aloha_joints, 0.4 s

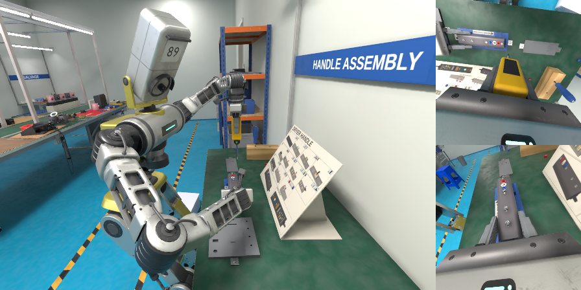R joints 60 37 -90 103 -59 37 -71, 338 50 44, -22 86 -46, 97 25 0, 43. L joints 130 61 -104 126 117 -96 71, 319 226 262, 1 1 -100, -12 99 1, 42. Torso joints 336. Base. Camera 466 -655 524, -25 90 -35, 97 25 -4
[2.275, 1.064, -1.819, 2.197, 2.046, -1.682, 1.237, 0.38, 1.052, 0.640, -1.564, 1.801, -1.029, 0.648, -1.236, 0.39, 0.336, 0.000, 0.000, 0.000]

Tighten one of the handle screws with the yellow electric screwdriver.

[2.205, 0.991, -1.838, 2.310, 1.999, -1.545, 1.389, 0.29, 1.062, 0.636, -1.580, 1.800, -1.048, 0.642, -1.219, 0.32, 0.335, 0.000, 0.000, 0.000]
